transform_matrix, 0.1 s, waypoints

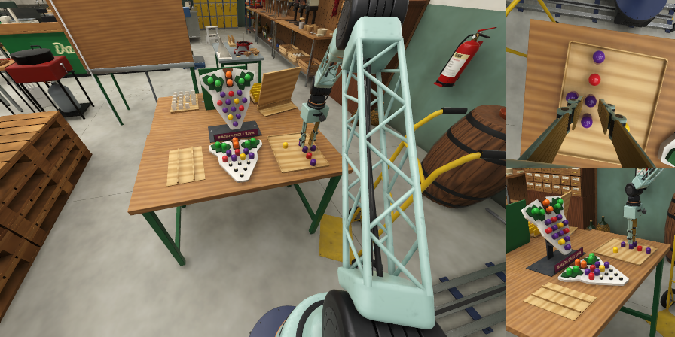R 894 -343 890, 0 0 -100, 0 100 0, 40. Camera 60 191 1591, 69 -17 -70, -23 -97 0
matrix: -1.000 0.001 0.000 0.894 0.001 1.000 0.000 -0.343 0.000 0.000 -1.000 0.890; gripper: 0.040

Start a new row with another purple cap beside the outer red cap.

matrix: -1.000 -0.003 0.001 0.894 -0.003 1.000 0.000 -0.343 -0.001 0.000 -1.000 0.887
